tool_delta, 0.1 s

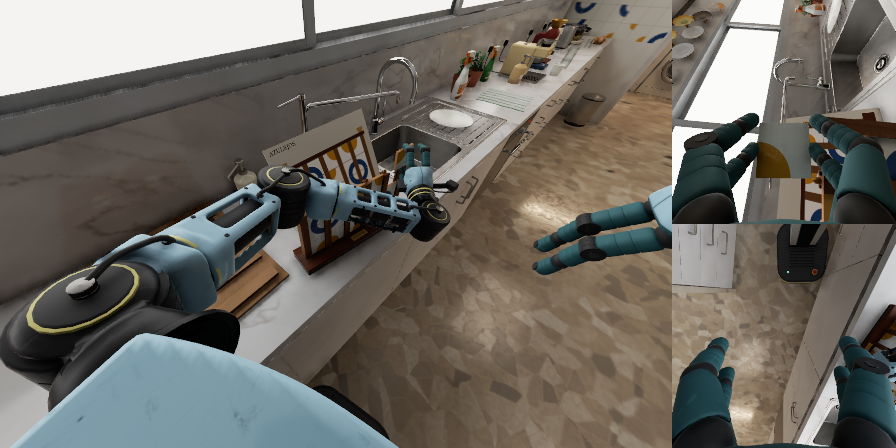R 305 226 116, 0 100 0, -85 0 52, 112, tips 19 -66 131, 19 66 131, -19 66 131, -19 -66 131. L 203 349 543, 4 -6 100, 7 100 5, 51, tips 18 34 131, 19 -33 131, -19 -35 131, -19 35 131. Base. Head 32 49. Camera 1532, 0 75 66, 100 0 0

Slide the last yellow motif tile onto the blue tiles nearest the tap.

R500501500i500500500m500500500 L490509510501499498501t500500500i500500500m500540486r500460486 B500500500
